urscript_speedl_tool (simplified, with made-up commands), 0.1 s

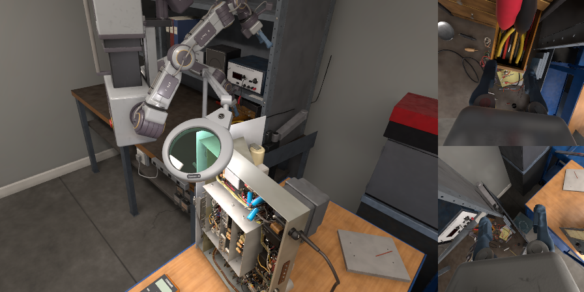R 190 211 1120, 69 71 14, 20 0 -98, 72. L 112 641 1403, 34 91 25, 59 0 -81, 46. Base. Camera 841, 3 53 85, 100 -5 0

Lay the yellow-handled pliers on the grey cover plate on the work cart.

right: speedl(in_tool([0.000, 0.000, 0.000, 0.00, 0.00, 0.00]), a=5)
right: rq_move(0)
left: speedl(in_tool([0.041, 0.001, 0.079, 0.01, 0.39, 0.01]), a=5)
left: rq_move(92)
set_base([0.000, 0.000, 0.00])
